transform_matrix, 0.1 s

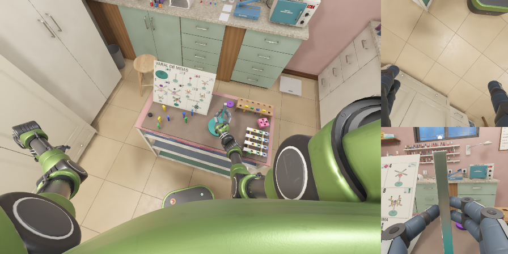R 561 -330 166, 93 -37 5, -37 -93 5, 10, tips 0 -13 144, 12 13 146, -12 13 146. L 442 594 188, 0 0 -100, -100 0 0, 126, tips 0 75 145, 12 -74 147, -12 -74 147. Base. Camera 95 -12 1021, 43 -10 -90, -22 -98 0
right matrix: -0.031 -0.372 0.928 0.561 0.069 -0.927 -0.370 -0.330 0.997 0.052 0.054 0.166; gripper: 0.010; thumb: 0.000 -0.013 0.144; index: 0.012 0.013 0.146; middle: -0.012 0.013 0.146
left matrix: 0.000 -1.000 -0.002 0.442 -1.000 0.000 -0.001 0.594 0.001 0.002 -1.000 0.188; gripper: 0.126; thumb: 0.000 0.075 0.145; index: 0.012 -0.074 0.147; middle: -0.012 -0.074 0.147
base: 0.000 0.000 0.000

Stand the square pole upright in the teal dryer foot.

right matrix: -0.001 -0.512 0.859 0.528 0.013 -0.859 -0.512 -0.309 1.000 0.011 0.007 0.159; gripper: 0.000; thumb: 0.000 0.009 0.133; index: 0.012 -0.007 0.137; middle: -0.012 -0.008 0.136
left matrix: 0.000 -1.000 -0.003 0.442 -1.000 0.000 -0.003 0.594 0.003 0.003 -1.000 0.188
